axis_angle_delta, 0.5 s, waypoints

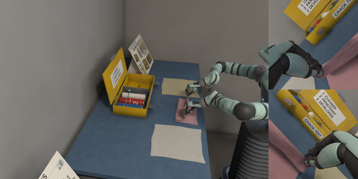R 595 -113 64, 32 0 -95, 95 1 32, 0, tips 12 33 105, 18 41 105, 3 39 105. L 602 126 63, 32 0 -95, -95 0 -32, 0, tips 14 -32 106, 18 -42 105, 4 -39 104. Base. Camera 696 1449 946, 16 -86 -49, -98 -19 2

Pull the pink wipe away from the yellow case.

right position: -2.7 0.1 -3.6; rotation: -0.05 -1.00 0.00 2.7; thumb: 0.5 3.5 -2.0; index: -0.4 -2.2 -1.3; middle: 0.1 -1.1 -0.8
left position: -2.8 0.2 -3.8; rotation: 0.08 -1.00 0.00 3.0; gripper: 0.0; thumb: 0.4 -3.7 -2.0; index: -0.4 2.3 -1.3; middle: 0.0 0.8 -0.5
base: -0.1 0.0 0.0
